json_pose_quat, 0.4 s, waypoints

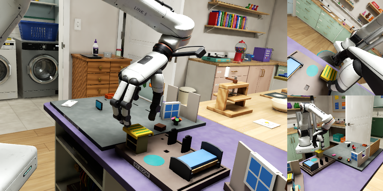R 477 195 127, -1 -1 -100, -79 -62 1, 76, tips 21 18 177, 34 115 178, 9 115 178, -14 57 94, -30 55 85. Base. Camera 473 -488 378, 2 97 -26, 100 1 10
{"arm": {"position": [0.477, 0.195, 0.127], "rotation": [0.005, 0.900, -0.437, -0.002], "gripper": 0.076, "thumb": [0.021, 0.018, 0.177], "index": [0.034, 0.115, 0.178], "middle": [0.009, 0.115, 0.178], "ring": [-0.014, 0.057, 0.094], "little": [-0.030, 0.055, 0.085]}, "base": [0.000, 0.000, 0.000]}

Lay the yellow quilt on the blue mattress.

{"arm": {"position": [0.478, 0.195, 0.089], "rotation": [0.002, 0.898, -0.439, 0.000], "ring": [-0.014, 0.057, 0.093]}}
